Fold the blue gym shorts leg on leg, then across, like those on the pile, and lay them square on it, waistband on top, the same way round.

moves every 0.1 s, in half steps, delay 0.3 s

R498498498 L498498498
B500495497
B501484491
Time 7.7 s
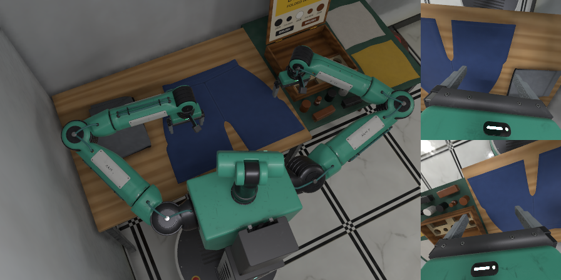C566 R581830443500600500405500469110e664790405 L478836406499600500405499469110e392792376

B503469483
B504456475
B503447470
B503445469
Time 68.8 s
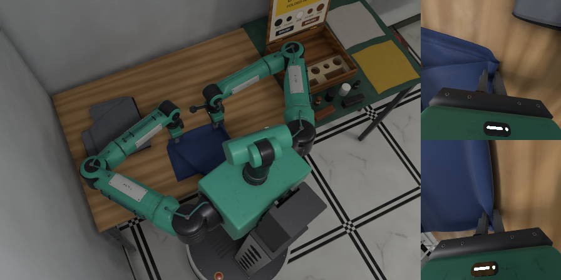C566 R509890435506599486460516590012e589824482 L465891417507599486459515590013e399827356

hold
hold
hold
hold
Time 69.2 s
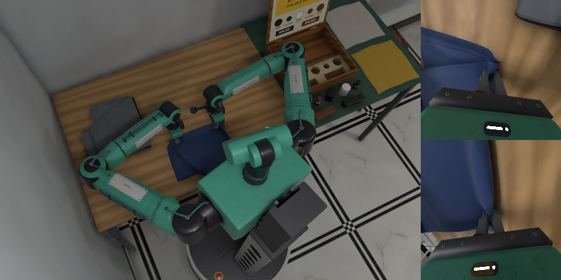C566 R510890434506599486460515590012e589824482 L465891416507599486459515590013e399827356

hold
R506506494 L502500494
R506500494 L502494494
R506492494 L502486494
R504484496e494486500 L502478494
R504478496 L502472494
R502472496 L500470496
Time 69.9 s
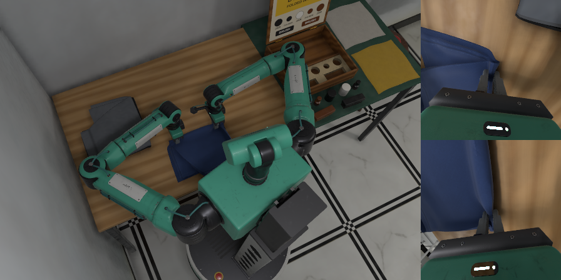C566 R510890434506599486460515590011e589823482 L466891416506599486459515590013e399826356

R502468496 L500468496
R502468496 L502468496
R502472496 L502470496
R502474496 L502474496
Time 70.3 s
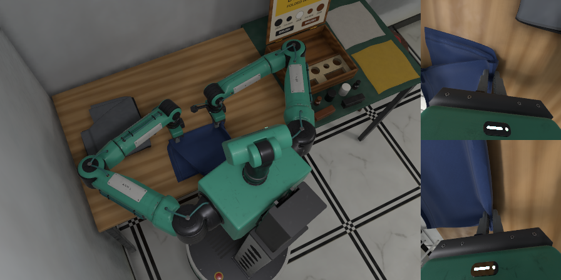C566 R510885433506599486460516590009e589820483 L466885415506599486459515590012e398824355

R502480496 L500480496
R500486498 L500486496
R500492498 L500492498
hold
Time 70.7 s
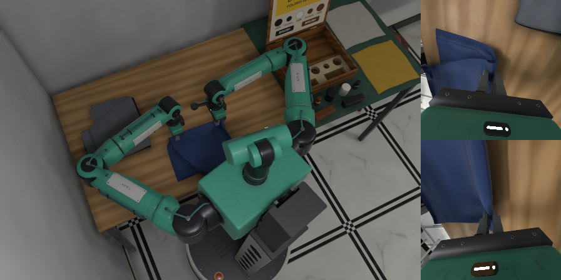C566 R511879433506599486460516590009e589818483 L466879415506599486459515590012e398821355

L500498498
hold
hold
hold
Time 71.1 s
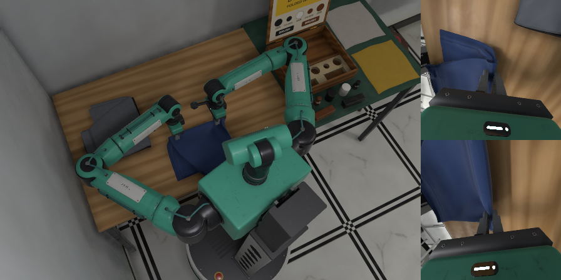C566 R511877433506599486460516590009e589817483 L466877414506599486459515590012e398820355

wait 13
R502496498
R502490498e498488500 L500490498e500488500
R500478500e498476500 L500476498e500476500
R500464498e496466500 L500464498e502466502
R502454498e498460500 L500454498e500458500
R502444498e498454500 L500444498e500454500
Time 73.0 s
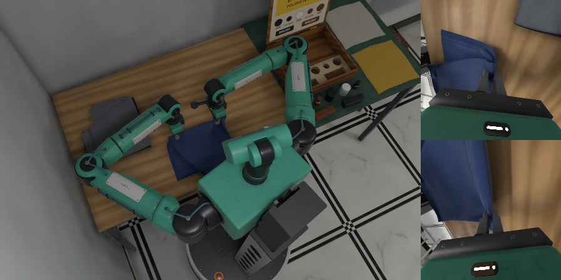C566 R511876433506599486460516590009e589816483 L466876415506599486459515590012e398819355

R500448498e498456500 L500450498e502454502
R500452498e496456500 L500454498e500454500
R502458498e498460500 L500456498e502462502
R502458498e498460500 L500456498e500462500
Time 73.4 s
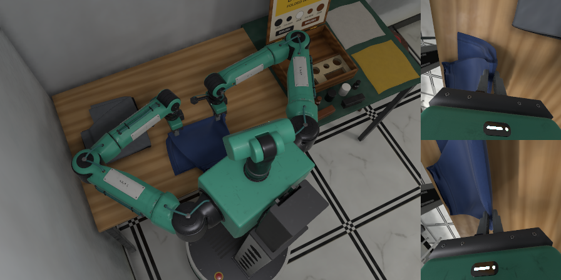C566 R511866433506599486460516590009e589807483 L466866415506599486459515590012e398810355

R500462498e498466500 L500464498e500466500
R500462498e498466500 L500464496e500466500
R500464500e498466500 L500464498e500466500
R502464498e498466500 L500462498e502464502
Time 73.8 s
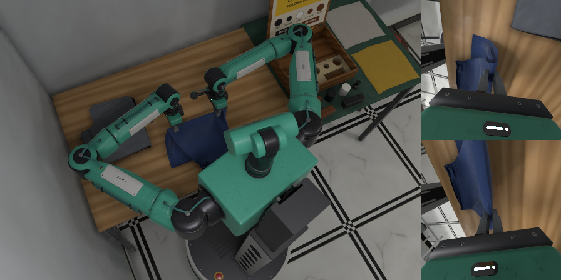C566 R511857433506599486460516590009e589797483 L466857415506599486459515590012e398801356

R502460498e498464500 L500460498e502464500
R502454498e498458500 L500456498e502458502
R502458498e498460500 L500458496e502460500
R500464498e496462500 L500464496e502462500
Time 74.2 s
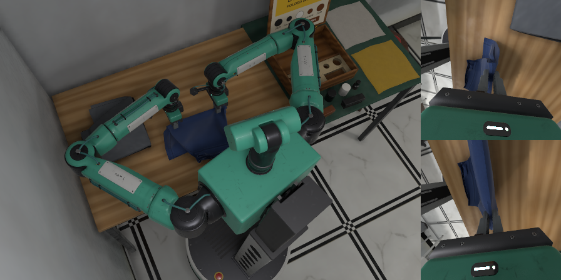C566 R511849433506599486460516590009e589790483 L466849415506599486459515590012e398793356

R500474498e496470500 L500474498e502470502
R502486498 L500486498
hold
hold
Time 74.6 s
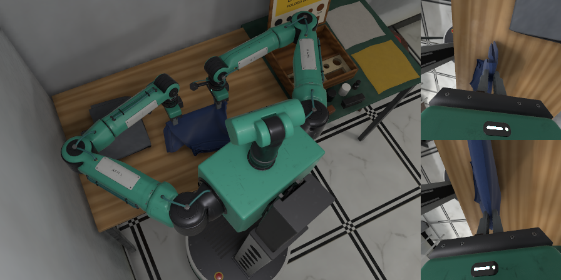C566 R511841433506599486460515590009e589781483 L466841414506599486459515590012e398784355

hold
hold
hold
hold
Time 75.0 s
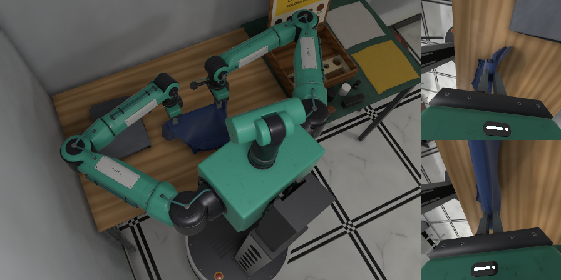C566 R511840433506599486460516590009e590779483 L466840415506599486459515590012e398782355

hold
R500488498 L500490498
R500480498 L500480498
R500472496 L502470496
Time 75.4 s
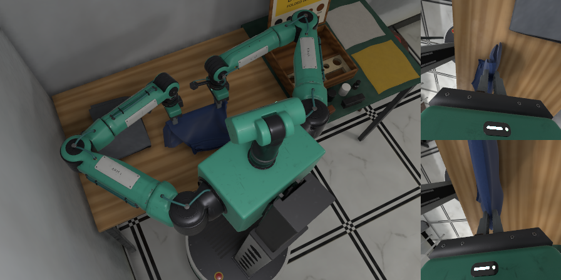C566 R511840433506599486460516590009e590779483 L466840415506599486459515590012e398782355

R500466496 L502466496
R500458498 L500460500
R498454502 L496456502
R494454502498502498500 L490454505500502500500
